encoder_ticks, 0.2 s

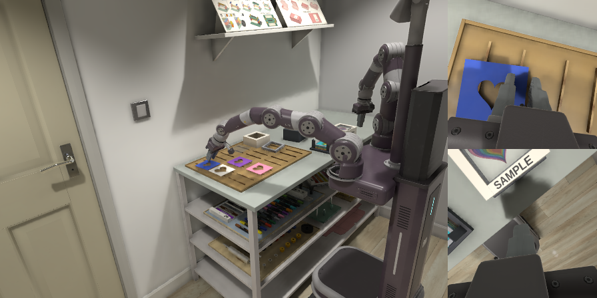R joints 43 -9 21 124 3 38 -16, 270 -372 914, 9 -5 -99, -48 -88 0, 0. L joints 16 58 13 42 12 33 -20, 723 351 841, 56 4 -83, 7 -100 0, 22. Torso joints 579. Base. Camera -432 1190 1445, 72 -58 -37, -65 -75 -8
2533,1948,2282,3461,2080,2483,1865,0,2229,2708,2201,2529,2186,2426,1823,22,579,0,0,2048

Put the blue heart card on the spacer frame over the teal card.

2533,1948,2282,3461,2080,2483,1865,0,2229,2706,2201,2529,2185,2427,1823,23,579,0,0,2048
